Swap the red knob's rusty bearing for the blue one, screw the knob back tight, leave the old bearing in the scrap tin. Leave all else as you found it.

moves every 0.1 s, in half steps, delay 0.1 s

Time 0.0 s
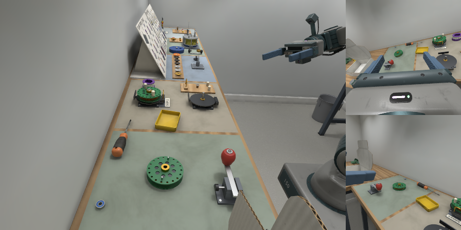C533 R585552417408522468475528593110e647503356

hold
R492506499508496497500
R482514499518488495494
R469524498529480492500
R464530499537474490496
R457534498545466489500
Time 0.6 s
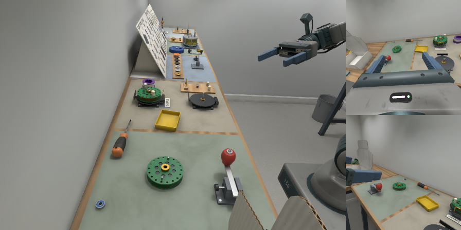C533 R581555417412531463467516593100e644503358

R453540499549460491495
R451542499551458492500
R451540499550456495495
R453538499550452495500
R451538499546450497496
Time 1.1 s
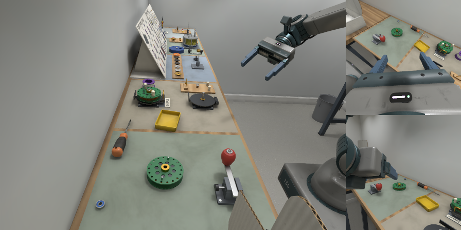C533 R569565417431555453436482574090e635503365

R453538499544450499500
R453536497543448502495
R451536497543446502500
R449534497541444502495
R449534497539444504500
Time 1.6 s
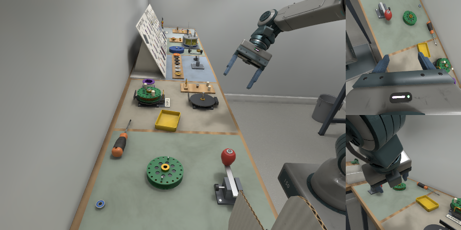C533 R556574417454575452411462526076e623505370

R449532497535442507495
R449530496533440507500
R447530496533440507496
R444528492531440507500
R444528490529440508495
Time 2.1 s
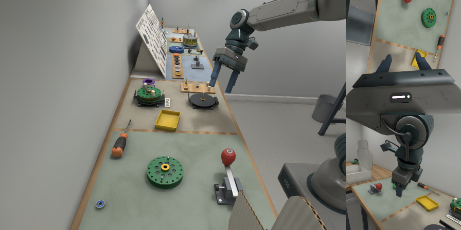C533 R543582416474587459415459466067e611508373

R442528490527440508500
R440528489526438510495
R437526485526436510500
R437524483524436511496
R437522481524438509500
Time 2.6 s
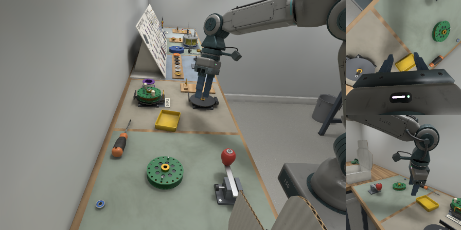C533 R526590413488595472456469415053e597513374

R436524479522438509495
R434522476520436511500
R431522474520436511500
R431522472520436511500
R430522468518434511500
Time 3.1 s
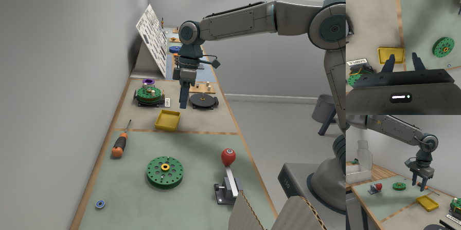C533 R510595407493598483506484402048e589517373

R430520464518434511500
R430518462518436511500
R429518458518436511500
R428516454516434512500
R428516450516434512500
